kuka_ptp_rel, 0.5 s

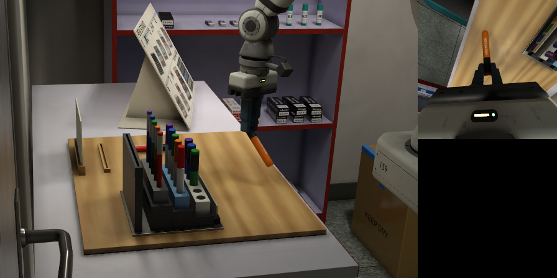R joints 39 25 126 8 29 13, 393 -249 126, 4 5 -100, 85 52 6, 15. Torso joints 554. Base. Camera 865 1089 630, -26 -90 -36, -97 26 4

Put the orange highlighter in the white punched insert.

PTP_REL {A1 -10.23, A2 -7.37, A3 8.45, A4 -4.27, A5 -13.75, A6 -2.19}
GRIP(0.4)
